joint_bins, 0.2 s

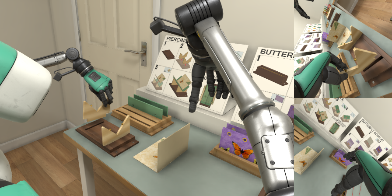R joints 136 55 -74 102 -94 98 -134, 550 -216 1071, 0 0 -100, 100 0 0, 96, tips 15 -12 123, 21 106 124, 4 106 125, -13 107 122, -28 104 102. L joints 123 64 -89 93 120 -67 -71, 609 235 911, 39 1 -92, 1 100 1, 3, tips 15 -37 125, 25 -55 126, 6 -56 125, -10 -43 56, -22 -42 51. Torso joints 96. Base. Camera 90 -417 1278, 71 59 -39, 64 -77 1

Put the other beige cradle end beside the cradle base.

128 128 128 128 128 128 128 255 128 128 128 128 128 128 128 128 128 128 128 128 128 128 128 124 135 128 136 129 130 124 0 128 128 128 128 128 128 128 128 128 128 128 128 128 128 128 128 128 128 128
